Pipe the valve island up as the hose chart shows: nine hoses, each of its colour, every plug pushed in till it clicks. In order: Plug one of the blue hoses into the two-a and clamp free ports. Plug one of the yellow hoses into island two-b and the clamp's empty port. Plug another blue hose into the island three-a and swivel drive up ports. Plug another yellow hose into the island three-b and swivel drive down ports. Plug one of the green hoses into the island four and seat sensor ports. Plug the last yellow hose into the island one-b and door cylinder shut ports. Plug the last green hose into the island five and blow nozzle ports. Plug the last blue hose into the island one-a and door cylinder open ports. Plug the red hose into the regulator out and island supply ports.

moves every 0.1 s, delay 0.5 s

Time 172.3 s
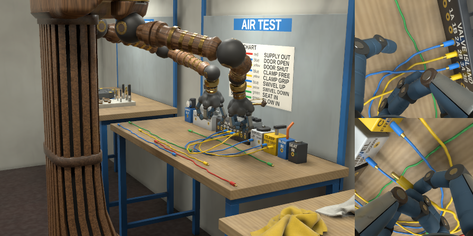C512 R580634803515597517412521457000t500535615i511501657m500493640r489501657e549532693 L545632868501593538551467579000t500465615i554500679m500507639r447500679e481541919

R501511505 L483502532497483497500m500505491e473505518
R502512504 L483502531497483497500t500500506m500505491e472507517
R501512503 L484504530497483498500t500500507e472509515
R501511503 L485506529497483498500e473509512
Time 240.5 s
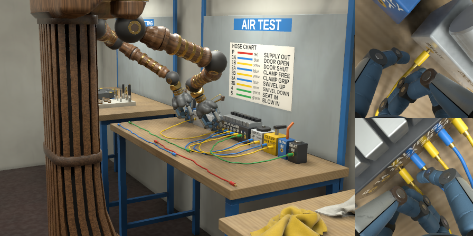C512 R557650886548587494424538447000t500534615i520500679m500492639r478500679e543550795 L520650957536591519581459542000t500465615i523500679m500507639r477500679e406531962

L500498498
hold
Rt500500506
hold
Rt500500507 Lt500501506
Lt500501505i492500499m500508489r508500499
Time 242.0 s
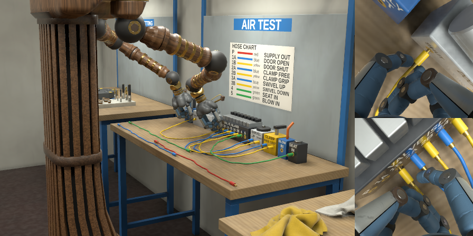C512 R557650886548587494424538447000t500535615i520500679m500492639r478500679e543550795 L520650957536591519581459542000t500465615i513500678m500508639r487500678e406531962

hold
hold
Rt500499505
Ri491500498r507500500
hold
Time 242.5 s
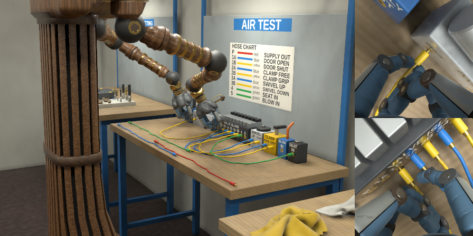C512 R557650886548587494424538447000t500535615i520500679m500492639r478500679e543550795 L520650957536591519581459542000t500465615i512500678m500507640r489500678e406531962

Rt500500506i490500497r508500499
Ri489500495r511500496
Rt500500507i489500495r512500495
Ri488500494r512501494
Ri487499493
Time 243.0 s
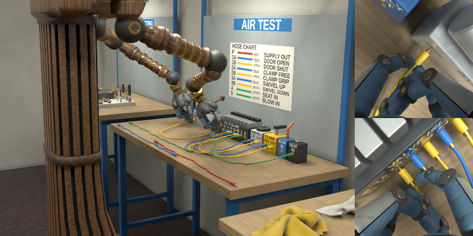C512 R557650886548587494424538447000t500534615i518500679m500492639r479500679e543550795 L520650957536591519581459542000t500466615i512500678m500508639r489500678e406531962

Ri486499491
Rt500499505i485499490
hold
hold
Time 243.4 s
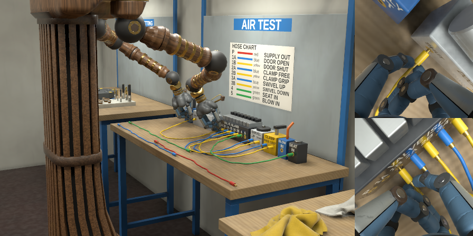C512 R557650886548587494424538447000t500535615i510500677m500492639r486500679e543550795 L520650957536591519581459542000t500466615i512500678m500508639r489500678e406531962

R501498499 L501498499
R503497499 L503497499
R506496499 L505496500
R508496499500500499500 L507496500
R509496501 L509496501
R509497503 L510496503
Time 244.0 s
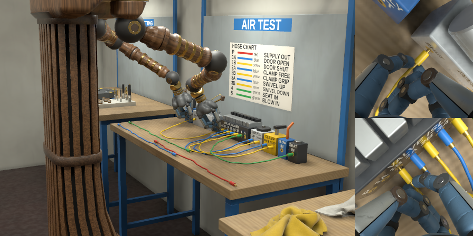C512 R557649886548587494424538447000t500534615i509500677m500492639r486500679e543550795 L520650957536591519581459542000t500466615i512500678m500508639r489500678e406531962

R511497504 L510496504
R512498504 L511497505
R513498504 L512497505t500500507
R514498504t500500506i487489493m500492488 L513496505
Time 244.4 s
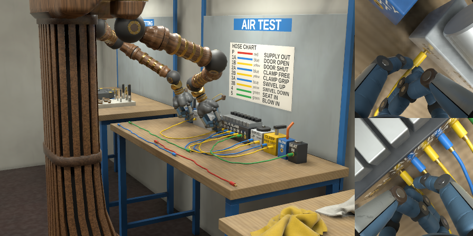C512 R558648886549587494425538447000t500534615i509504676m500492639r486504679e544549795 L521649957536591519581460542000t500466615i512496678m500508639r489496678e408531961

R515498503i487488492 L513497506
R512498503t500500507i486489491 L512497505t500501505
Ri485488490
R511498502i485488490
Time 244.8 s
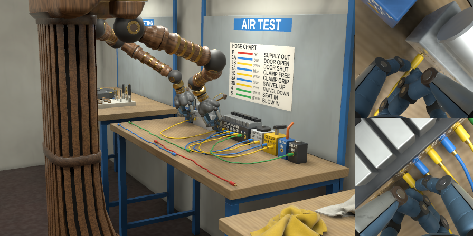C512 R560648887548587493424538446000t500534615i508509676m500492639r486510678e543549796 L523648958535592519582460542000t500466614i512490678m500508639r489491677e410530961

Ri485488490
hold
R510498501t500499502i494494497m500496494 Lm500504494
R507499500t500499503i497497499r508492497 L506499501i492508496r507508497
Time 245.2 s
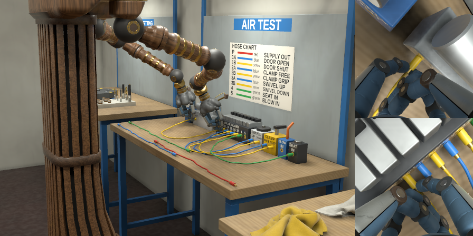C512 R562647888548588493424537446000t500535615i508511675m500492639r485513678e543548797 L525647959535592518582461542000t500465615i512487677m500508639r489488677e413529961

R503500497 L502500499t500500507
R497501494t500500504 L496501496t500500506
R492502492t500500505i496496498 L491502493t500501503i491508496m500504494
R490502491t500500506i496499498r508495496 L490501493i491505495r507504496
R490501492 L491500493
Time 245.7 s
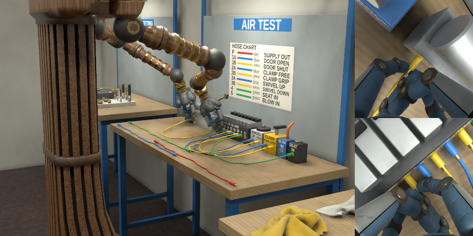C512 R562647888548588493424537446000t500534614i508512675m500492639r485514678e543548796 L525647959535592518582461542000t500466614i512486677m500508639r489487677e413529961

R493500494 L493500494
Rt500499503i496502498m500496494
Ri496502498
Rr508502496 Lt500500506r507500496
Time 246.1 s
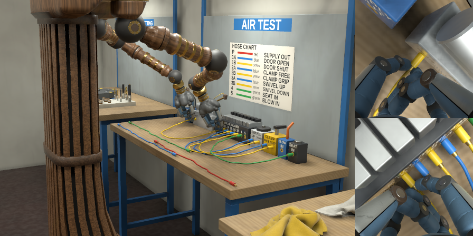C512 R560648887549587494424539447000t500534614i508507676m500492639r485507679e544549795 L523648958536591519581460542000t500466615i512494678m500507639r489495678e410530962

R498500497r507500496 Lt500500507i503500500m500504494r497500500
Rt500499504r507499496
Rt500500505r507499496 Li503499500r497498500
Rt500500506r507498496 Lt500501503i503501500m500504494r497500500
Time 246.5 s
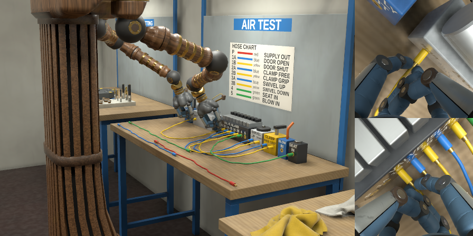C512 R558648886549587494425539447000t500534615i508506676m500493639r485504679e544549794 L521649957536591519581459541000t500466614i512497678m500508639r489497677e407531962

Rt500500506 Lt500502502i503502500r497502500
Rr507498496 Li503502500r497503500
Rt500499503r507498496 Lt500501503i503502500r497502500
Rr507497496 Lt500500504i503501500r497501500
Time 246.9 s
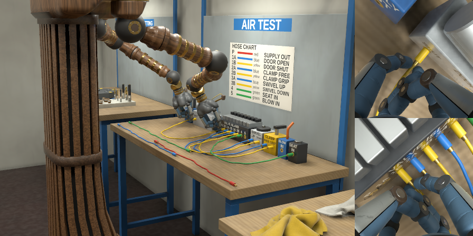C512 R558648886549587494425539447000t500534614i508505676m500492639r485503679e544550794 L521649957536591519581459542000t500465615i514497678m500507640r487497677e407531962

Lt500500505i503501500m500504494r497501500
Lt500500506i503501500r497501500
Rt500499504r507497496 Lt500500507i503500500r497501500
Rt500500505 Li503500500r497500500
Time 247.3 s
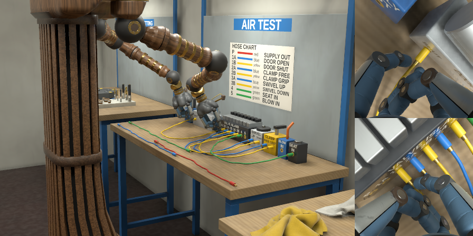C512 R558648886549587494425539447000t500535615i508505676m500493640r485502679e544550794 L521649957536591519581459542000t500466614i517499678m500508639r484499677e407531962

Rt500500506r507497496 Li503500500m500504494r497500500
Rt500500506i503496500r497500500 Lt500502503i503500500m500504494r497500500
Li503500500r497500500
Rt500499503i503497500r497501500 Li503500500r497500500
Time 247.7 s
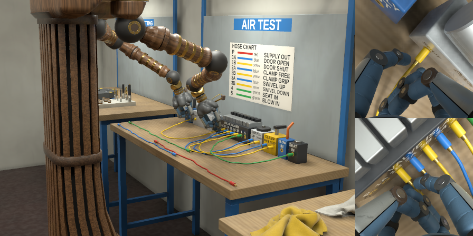C512 R558649885549587494425539447000t500534614i508504676m500493639r485501679e544550794 L521649957536591519581459542000t500465615i521500678m500507639r481500677e407531962

Ri503499500m500496494r497500500 Li503500500r497500500
Ri503499500r497499500 Li503500500r497500500
Ri503499500r497499500 Lt500500505i503500500r497500500
Rt500499504i503500500r497499500 Lt500500506i503500500m500504494r497500500
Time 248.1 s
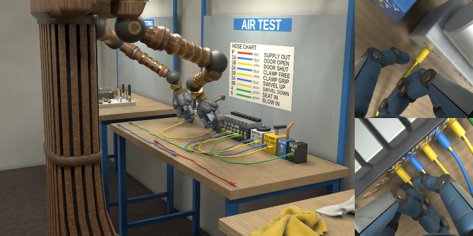C512 R558649885549587494425539447000t500535615i509502676m500493640r484501679e544550794 L521649957536591519581459542000t500466615i524500677m500507639r478500677e407531962

Rt500499505i503500500r497500500 Lt500500507i503500500r497500500
Rt500500506i503500500r497500500 Lt500500507i503500499r497500499
Rt500500507i503500500r497500500 Li503500499r497500499
Ri503500500r497500500 Lt500502503i503500499m500504494r496500500
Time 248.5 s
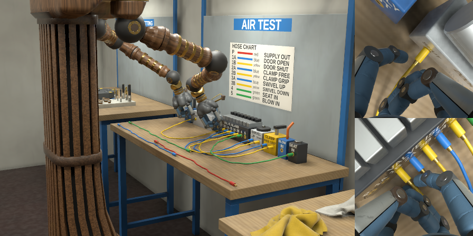C512 R558649885549587494425539447000t500534614i513500676m500493639r481501679e544550794 L521649957536591519581459542000t500466614i527500677m500507639r474500677e407531962

Ri503500500r497500500 Lt500502502i505500500r495500501
Rt500498503i503500500r497500500 Li505500501r494500501
R499498499t500499505i507500500m500492489r493500500 Lt500500506i512500502m500508489r488500502
R498495499i507500500r493500499 L499495498t500500507i513500502r488500502
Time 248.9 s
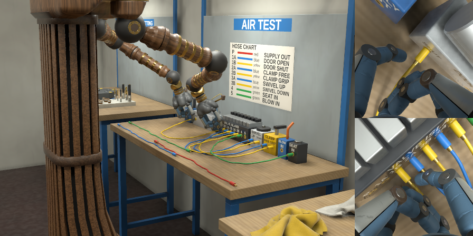C512 R558649885549587494425539447000t500535615i516500676m500493639r477500678e544550794 L521649957536591519581459542000t500465615i531500677m500506640r471500676e407531962

R496491499i507500500r493500499e500494504 L497490497t500500507i512500502r488500502
R493485499500501500500t500500507i509500501m500492489r492500500 L494484497500499500500i512500501r488500501
R489480498500502501500i510500501r490500500 L491479496500497500500i512500501r488500501
R485478494501505502500i511500502r490500501 L485476495500495500500i512500500r488500500
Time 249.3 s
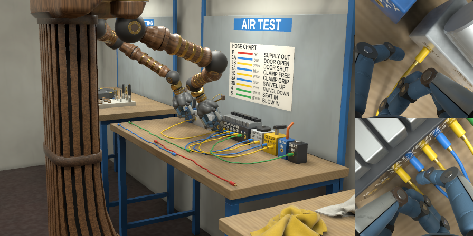C512 R558649885549587494425539447000t500535615i519500676m500493640r474500678e544550794 L521649957536591519581459542000t500466614i536500677m500507639r465500677e407531962

R484477488501509502500t500499507i511500502r489500501 L478476494499492501500t500501505i512500500r488500500
R482479482501513502500i512500502r488500501 L471479495498487502500r491500500
R480483477501516503500t500499506i512500502r488500501 L468483496498484502500r494500500
R479487474502517504500t500499505i512500501r488500501e503506490 L466487498498483502500t500500506
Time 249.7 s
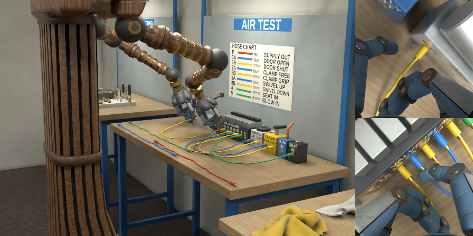C512 R555644886549587493424539448000t500535615i529500676m500493639r465500678e544547794 L519644956536591519581459543000t500465615i551500679m500507639r450500679e405528962

R480491472502517504500i512500500r488500500e504507487 L464491499498482503500
R481495470503518503500i512500501r489500500e503511484 L463495501498482502500t500500507
R483499468503519502500t500500506i512500500e505505484 L462499503498482502500
R483501466503518502500t500500507i510500500e507499484 L461501505497482502500
